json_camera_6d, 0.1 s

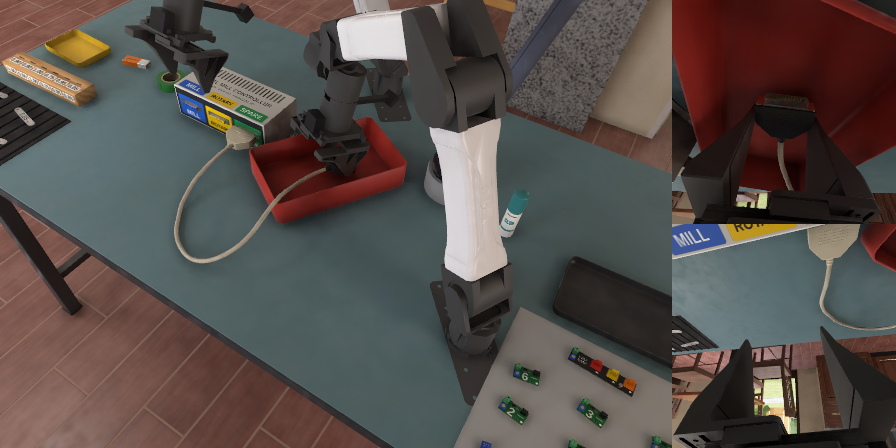R -247 -249 857, -31 80 51, 83 49 -27, 73. L 9 -117 932, -25 71 66, 52 68 -52, 56. Camera 665, 3 -65 -76
{"right": {"position": [-0.247, -0.249, 0.857], "rotation": [0.467, -0.343, 0.815, 0.829, 0.491, -0.269], "gripper": 0.073}, "left": {"position": [0.009, -0.117, 0.932], "rotation": [0.817, -0.216, 0.534, 0.520, 0.675, -0.523], "gripper": 0.056}}

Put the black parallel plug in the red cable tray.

{"right": {"position": [-0.247, -0.249, 0.857], "rotation": [0.467, -0.344, 0.815, 0.829, 0.490, -0.268], "gripper": 0.073}, "left": {"position": [0.008, -0.111, 0.938], "rotation": [0.808, -0.219, 0.547, 0.536, 0.658, -0.528], "gripper": 0.046}}
